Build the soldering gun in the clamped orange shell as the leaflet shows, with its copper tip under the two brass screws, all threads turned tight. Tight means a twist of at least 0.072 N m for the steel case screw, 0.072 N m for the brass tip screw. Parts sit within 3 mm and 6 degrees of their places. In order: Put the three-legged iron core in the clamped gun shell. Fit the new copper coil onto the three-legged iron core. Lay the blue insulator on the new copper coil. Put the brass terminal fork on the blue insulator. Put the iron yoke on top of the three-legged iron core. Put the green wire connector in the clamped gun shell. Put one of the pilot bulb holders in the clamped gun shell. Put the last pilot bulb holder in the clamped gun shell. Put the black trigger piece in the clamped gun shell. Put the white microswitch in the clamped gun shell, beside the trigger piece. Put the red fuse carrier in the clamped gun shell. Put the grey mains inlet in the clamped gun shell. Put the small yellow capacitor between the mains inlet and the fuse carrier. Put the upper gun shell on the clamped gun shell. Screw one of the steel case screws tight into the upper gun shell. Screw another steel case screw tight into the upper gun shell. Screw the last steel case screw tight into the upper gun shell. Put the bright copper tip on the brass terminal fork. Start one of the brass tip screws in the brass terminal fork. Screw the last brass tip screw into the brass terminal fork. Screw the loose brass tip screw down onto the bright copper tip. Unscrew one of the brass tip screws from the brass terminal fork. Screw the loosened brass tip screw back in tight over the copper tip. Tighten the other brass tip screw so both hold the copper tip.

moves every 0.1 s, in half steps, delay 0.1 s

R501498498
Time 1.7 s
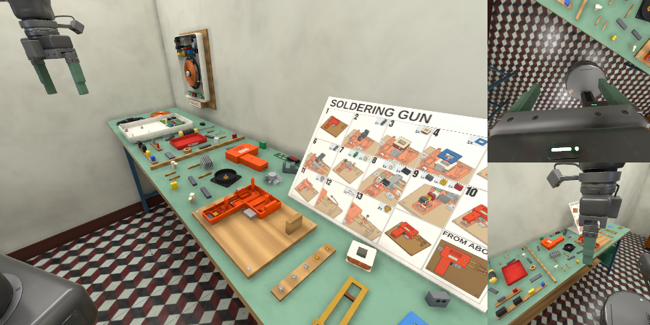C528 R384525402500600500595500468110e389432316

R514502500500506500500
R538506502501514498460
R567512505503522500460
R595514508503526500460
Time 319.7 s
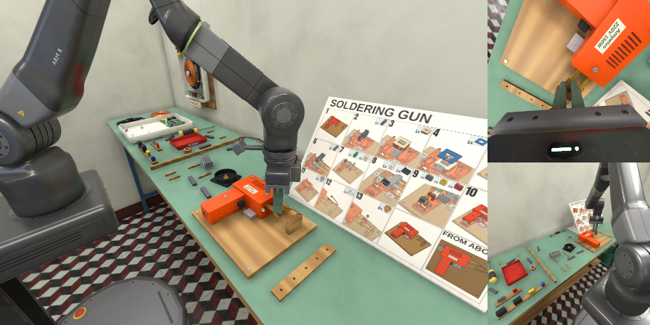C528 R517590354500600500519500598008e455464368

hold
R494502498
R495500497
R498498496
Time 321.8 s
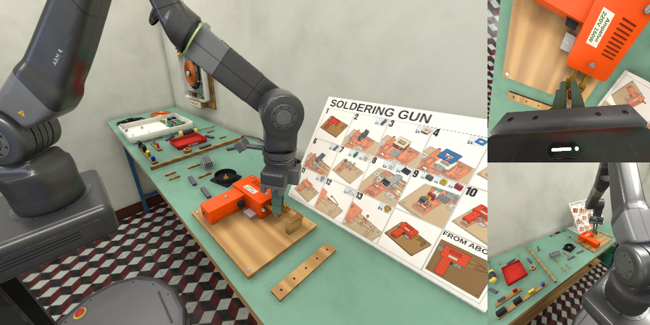C528 R517591353500600500554500584008e456464367

R497498500500610500500
R497498500500610500500
R497498500500610500500
R497498500500610500500
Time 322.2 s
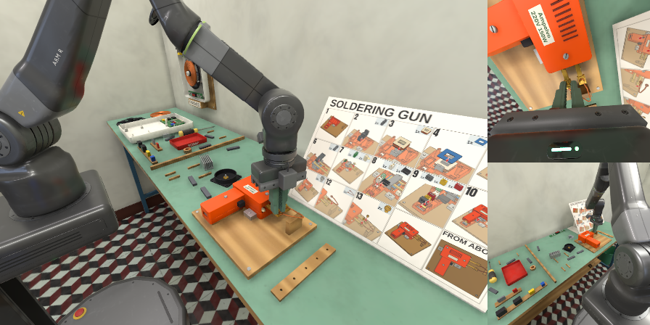C528 R517591353500600500598500520008e456464367

R497498500500610500500
R497498500500610500500
R497498500500612500500
R497498500500612500500
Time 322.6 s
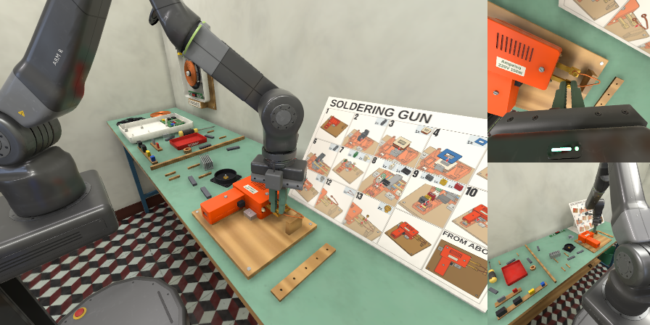C528 R517591353500600500582500443008e455464367

R497498500500610500500
R499498502500610500500
R499498502500610500500
R497498500500610500500
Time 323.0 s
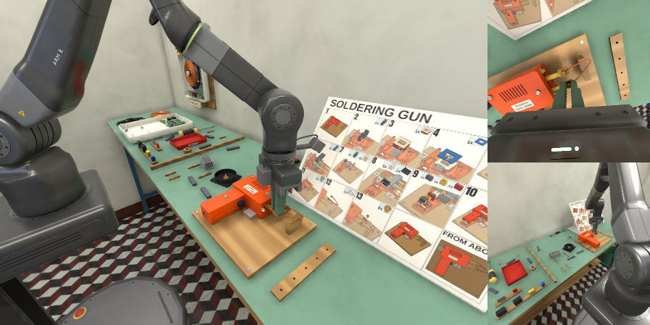C528 R517591354500600500514500401008e456464368

R497498500500610500500
R497498500500612500500
R497498500500612500500
R497498500500610500500
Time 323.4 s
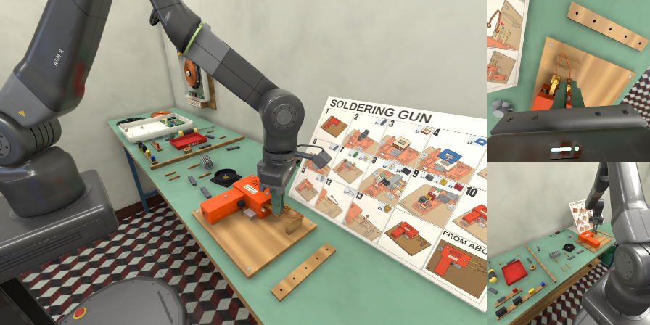C528 R517591354499600500438499422008e456464368

R497498500500610500500
R497498500500610500500
R497498500498610499500
R497498500498612499500
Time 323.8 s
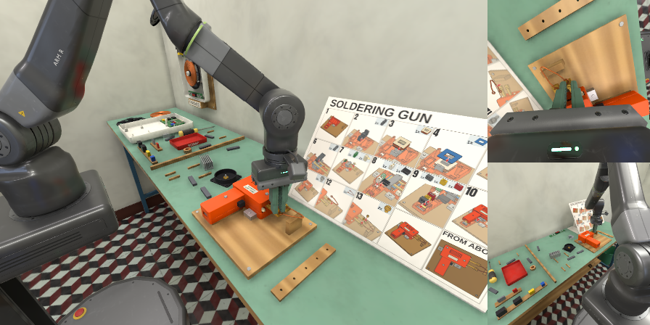C528 R517591354499600500400499491008e456464367

R497498500500612500500
R497498500501610498500
R497498500500610500500
R497498500500610500500
